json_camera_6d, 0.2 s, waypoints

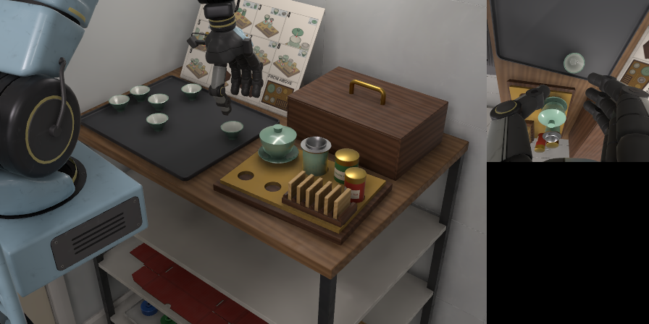R -19 -159 1491, 15 83 54, 49 -54 69, 67, tips 0 -46 176, 30 44 178, 0 44 178, -30 44 178. Base. Camera 838, -3 -83 -56
{"arm": {"position": [-0.019, -0.159, 1.491], "rotation": [-0.860, -0.164, 0.484, 0.489, -0.538, 0.686], "gripper": 0.067, "thumb": [0.000, -0.046, 0.176], "index": [0.030, 0.044, 0.178], "middle": [0.000, 0.044, 0.178], "ring": [-0.030, 0.044, 0.178]}, "base": [0.000, 0.000, 0.000]}

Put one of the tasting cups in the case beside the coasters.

{"arm": {"position": [-0.028, -0.142, 1.534], "rotation": [-0.879, -0.217, 0.425, 0.471, -0.542, 0.696], "gripper": 0.068, "thumb": [0.000, -0.047, 0.176], "index": [0.030, 0.044, 0.178], "middle": [0.000, 0.044, 0.178], "ring": [-0.030, 0.044, 0.178]}, "base": [0.000, 0.000, 0.000]}
